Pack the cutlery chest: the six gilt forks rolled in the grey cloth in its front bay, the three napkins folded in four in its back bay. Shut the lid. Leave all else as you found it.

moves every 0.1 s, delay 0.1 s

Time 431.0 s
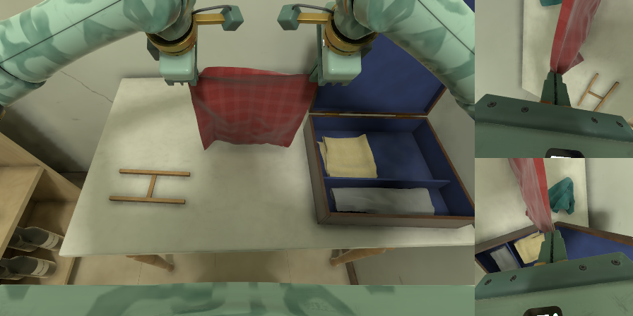C558 R540575344500589546500454589002e600559295 L479576345501589546499546411002e413551302 E500558

R501484509 L500484509
R501486509502500500500 L500486509502500500500
R500487509 L500488509
R500490509502500500500 L500490508502500500500
R500494505 L500494505
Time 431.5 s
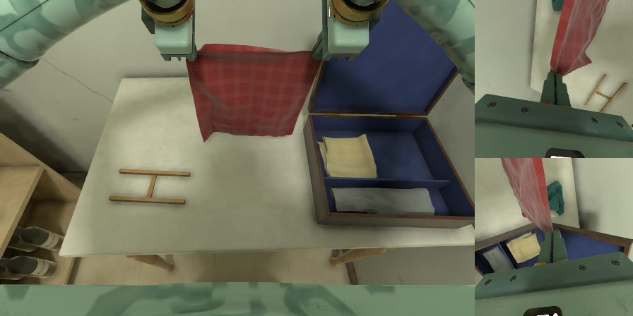C558 R541567349500587549501451587002e599554297 L479568350501587549499549413002e415546303 E500558

hold
hold
hold
hold
hold
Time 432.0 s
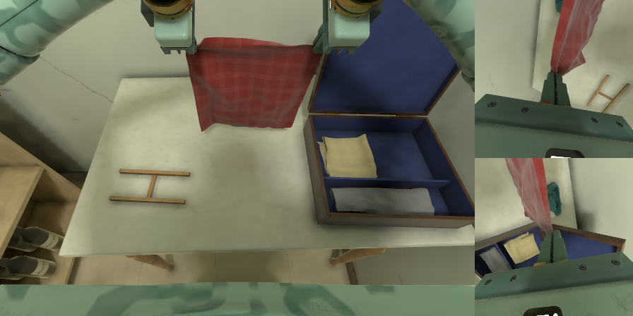C558 R541565351500587550500450587002e598554297 L480567351501586550499550414002e415546303 E500558

hold
hold
R500499500
hold
hold
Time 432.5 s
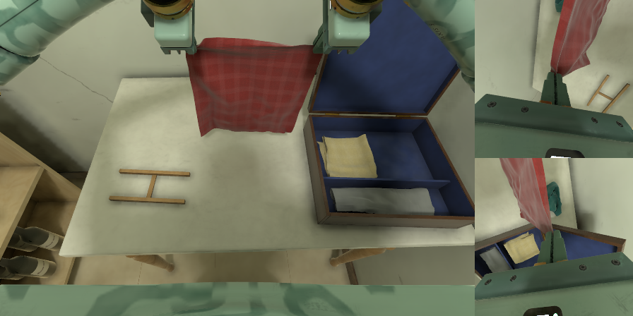C558 R541566351500587550500450587002e598554297 L479567351501586550499550414002e415546303 E500558

hold
hold
hold
hold
hold
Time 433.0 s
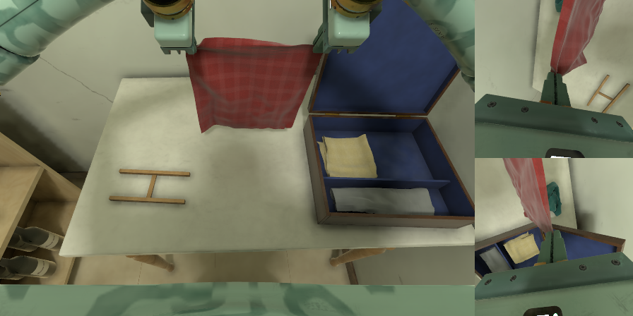C558 R541565351500587550500450587002e598554297 L479567351501587550499550413002e415546303 E500558

hold
hold
hold
hold
hold
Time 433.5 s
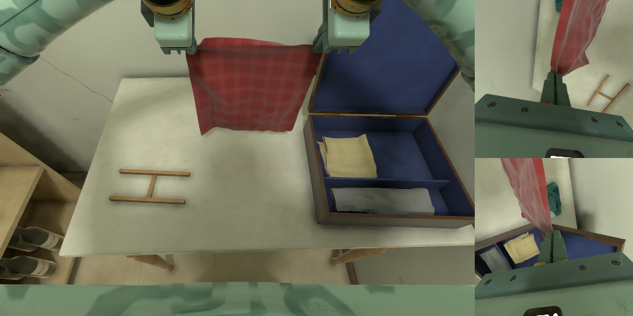C558 R541565351500587550500450587002e598554297 L479567351501587550499550413002e415546303 E500558

R500504510 L500503510e506508501
R499508520 L500507521e511513502
R499510523 L500510523e511513501
R500510520 L500509520
R500509515 L500509515
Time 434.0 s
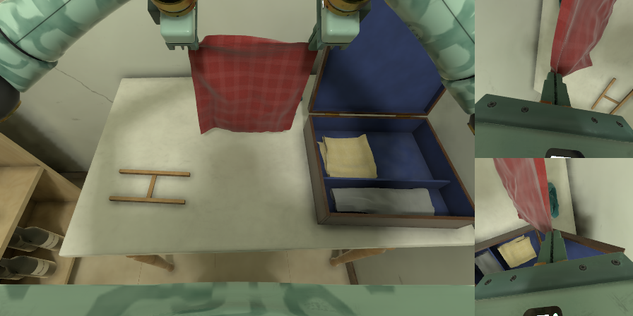C558 R540569359500587549500451587002e594557298 L479570359501587549499549413002e418550303 E500558

R499510512 L500510512
R499511509 L500511509
R500512505e495511498 L500512505
R500511500e497511497 L500511500500500500500
R500512497 L500511497
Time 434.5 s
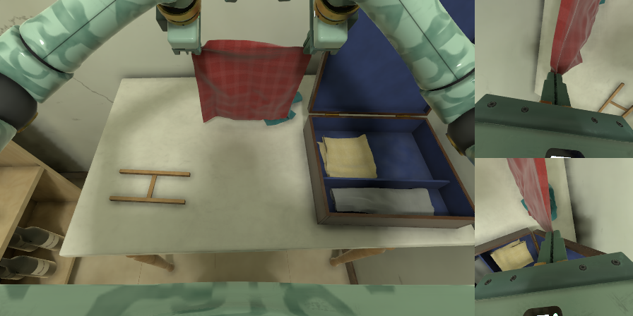C558 R540576364500587550500450587002e590563298 L479577365501587550500550413002e421555303 E500558

R500512495499500500500 L500513495499500500500
R500512493 L500512494
R500510491499500500500 L500510492498500500500
R500508489498500500500 L500509489
R500507487 L500507486499500500500
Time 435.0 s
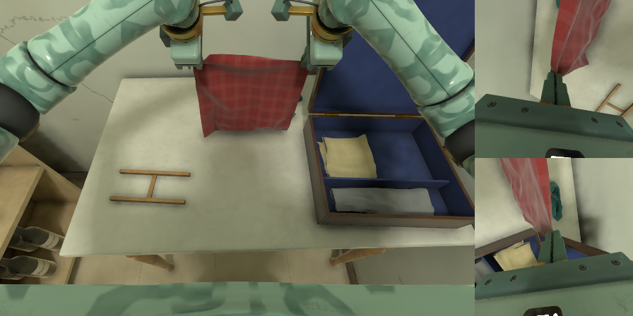C558 R540582361500587549501451587002e591567296 L479583362501588548500548412002e420558302 E500558

R500506484498500500500 L500506484499500500500
R500506482 L500505482498500501500
R500506480498500500500 L500505480
R500506479 L499506479498500500500
R499505479498500499500 L499507479
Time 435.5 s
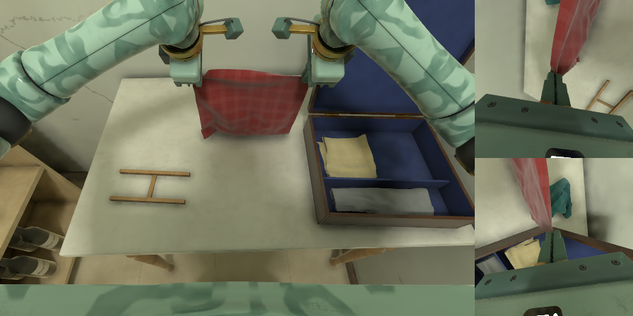C558 R540585352500589546501454589002e595569293 L479586352500589546499546411002e416560301 E500558

R500506480 L500507480498500500500
R500507480498500500500e507504494 L500507480498500500500
R500509480 L500509480498500500500
R500511481497500500500 L500511480497500500500e496507497
R500512481497500500500 L500512481497500500500
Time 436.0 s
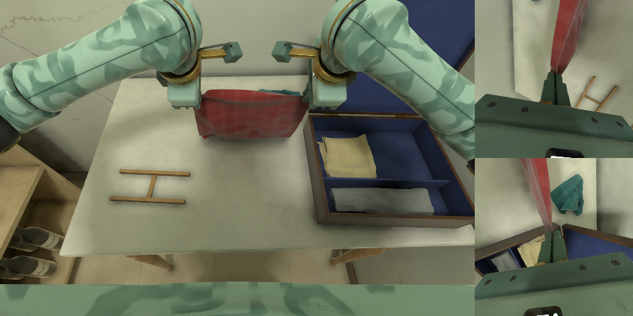C558 R540590341500590544501456590002e599570290 L479591342500590543500543410002e413561299 E500558

R500513480497500500500 L500513481497500500500
R500514480497500500500 L500514480497500500500
R500516479497500500500 L500515479497500500500
R500516479497500500500 L500516479497500500500
R500516480497500500500 L500517480497500500500
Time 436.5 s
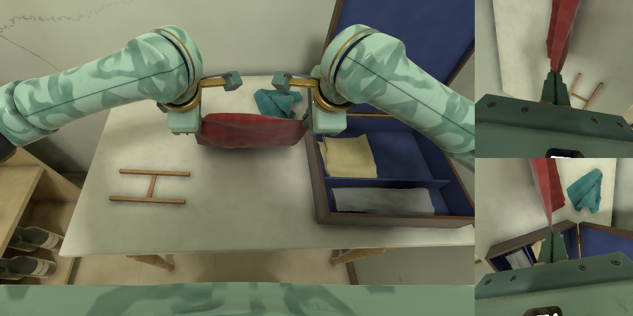C558 R540597330500592539501461592002e603572287 L479598331501592538500538408002e410564297 E500558

R500516480497500500500e503510490 L500517480497500500500
R500516480497500500500 L500516480497500500500
R500515481496500500500 L499515481496500500500
R499515481496500500500 L499515481496500500500
R499516481496500500500 L500515481496500500500e500511494
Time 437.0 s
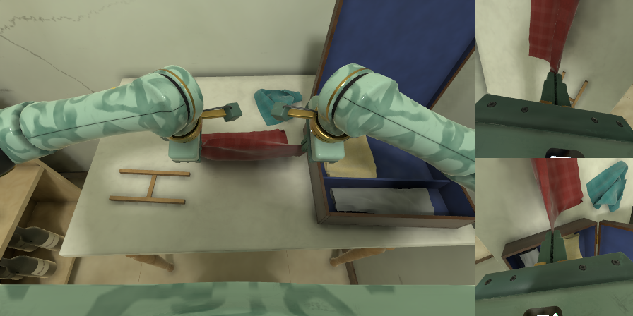C558 R540606320500594533501467594002e605577282 L479607320501595533500533405002e409569294 E500558

R500515481496500500500 L500515481496500501500
R501515481496500500500 L500516481496500501500
R500515481496500500500 L500516482496500500500
R499516481496500500500 L500516481496500500500
R500516482496500500500e501511489 L500515482497500500500
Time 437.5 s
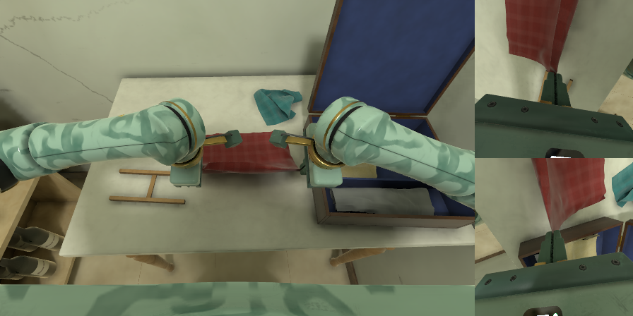C558 R540615310500596526501474596002e607580277 L479616310500597526499526403002e408574291 E500558

R500516481496500500500e501511488 L500516482496500500500
R500514483497500500500 L500515483496500500500
R500509489 L500509489
R500503496499500500500
L500500499
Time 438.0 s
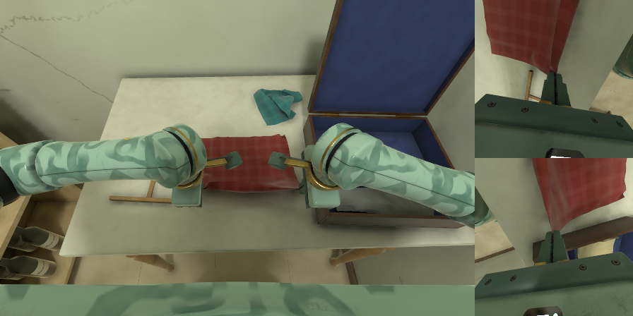C558 R540622302500598521501479598002e608585272 L479623303500598521500521402002e408578287 E500558

hold
hold
R499495510499500500500 L499494508499500500500
R498490520498499500500 L498490518498500500500
R497490524498499500500 L497490522498499500500
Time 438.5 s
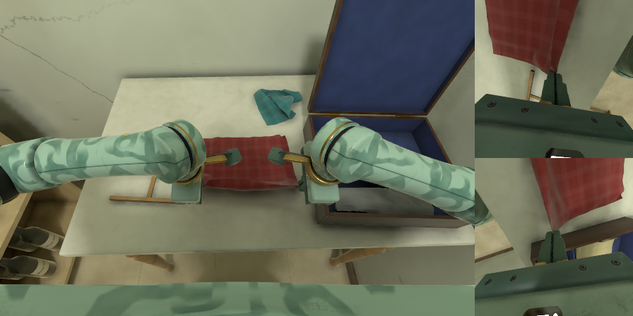C558 R539621305500598520501480598002e607584273 L479621305500598520499520402002e408578288 E500558

R497492523498499500500 L497492521498499500500
R497493522498500500500 L498494519498499499500e501497502
R497495522498500500500 L498495519498500499500e502499502
R498497523498499500500 L498497519498500500500e503499503
R498499522498499500500 L498498520498499500500
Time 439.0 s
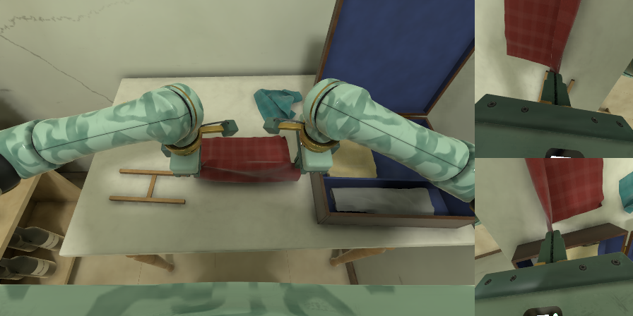C558 R538617318500599515500485599002e603580281 L478618316501599515501515401002e408574290 E500558

R499501522498500500500 L498501519498499500500
R498503521498500500500e487503505 L498503518498499500500
R498506521498499500500e486505504 L499507518498499500500
R499510521498499500500e486505504 L499510518497500500500
R499513520498499500500e486506504 L498512518497500500500
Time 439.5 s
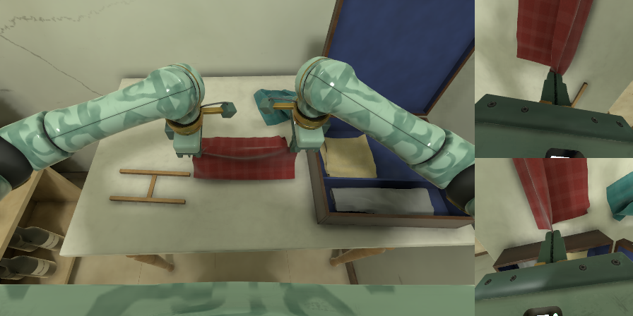C558 R537619330500599510498490599002e596581285 L477621327500599510502510401002e411574292 E500558

R499513520498500500500e485505505 L499512517498499500500
R499513519498500500500e485504505 L499513516498499500500
R499513519498499500500e484503505 L499513516498499500500
R499514518498499500500 L499514516498499500500
R499515518498499500500 L499515516498500500500
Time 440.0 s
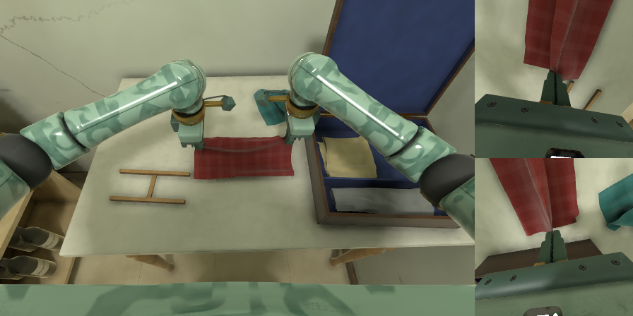C558 R537627341500600505497495600002e588583287 L476628336500600505503505400002e416577292 E500558

R499515518498499500500 L499515515498500500500
R498515517 L499515514498499500500
R498514515499500500500 L499514512
R499513512498500500500 L500513510499499500500
R499511508 L500511508
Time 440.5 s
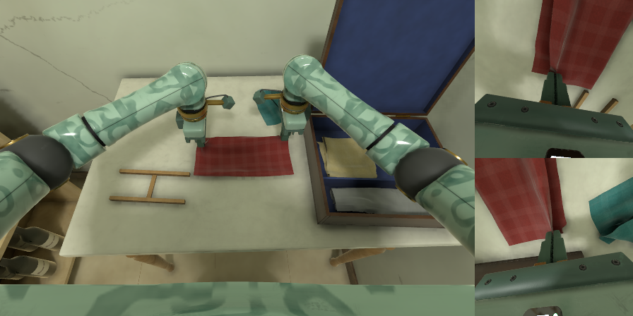C558 R536635350500600500496500600002e579583290 L476636344500600501504501400002e423579293 E500558

R500509505 L500509505
R500507503 L500507503
R499506501 L500506502
R499504500
hold
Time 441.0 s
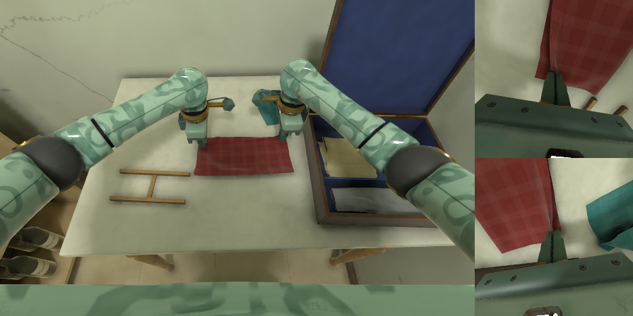C558 R536640352500600500496500600002e575583291 L476641346500600500505500400002e426580294 E500558

hold
L500500499
R500499500500500500520 L500500499499500500520
L500500500
hold
hold
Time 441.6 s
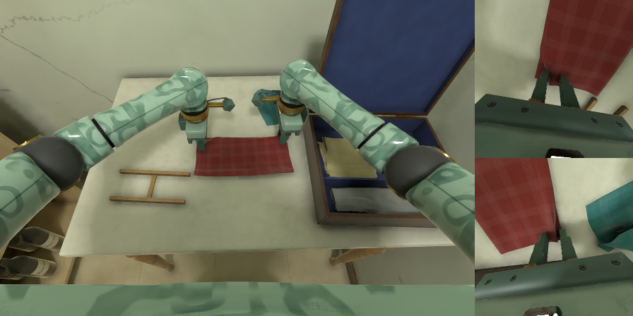C558 R536640352500600500496500600022e575583291 L476641346500600500505500400022e427580294 E500558

hold
R500500500 L500499500
hold
R500499500
R500498501 L500498500
R500493501 L500493501
R500488501 L500488502
